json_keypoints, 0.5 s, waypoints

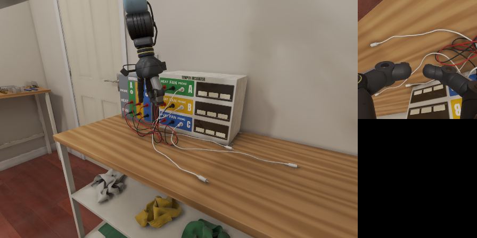R 555 88 1047, 5 -19 -98, 55 82 -13, 16, tips 0 -21 158, 30 125 156, 0 18 160, -30 125 157. Camera 39 -326 1222, 81 49 -33, 53 -85 3
{"arm": {"points": [548.7, 111.7, 1164.7, 544.9, 73.7, 1049.6, 564.6, 103.2, 1044.8], "thumb": [0.0, -21.0, 157.8], "index": [30.3, 125.0, 156.4], "middle": [0.0, 18.1, 160.3], "ring": [-30.3, 125.2, 156.6]}}

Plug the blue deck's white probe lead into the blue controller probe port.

{"arm": {"points": [572.2, -94.2, 1157.3, 557.5, -120.8, 1039.8, 587.3, -100.4, 1037.0], "thumb": [0.0, -21.1, 157.8], "index": [30.3, 124.9, 156.5], "middle": [0.0, 18.2, 160.2], "ring": [-30.3, 125.0, 156.8]}}
